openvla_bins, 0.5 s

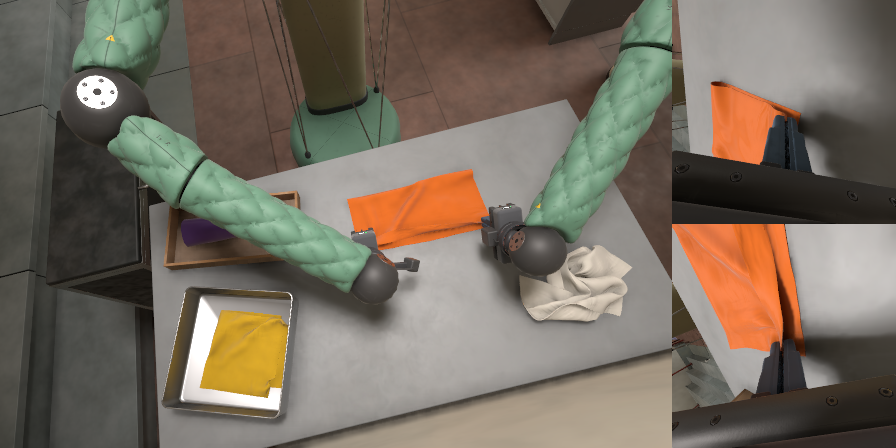R 63 46 847, -1 -24 97, 20 95 24, 3. L 344 -4 835, -1 -24 97, 20 95 23, 2. Base. Camera 830, -10 -35 -93

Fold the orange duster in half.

124 127 121 128 128 128 0 130 125 121 128 127 128 0 128 128 128
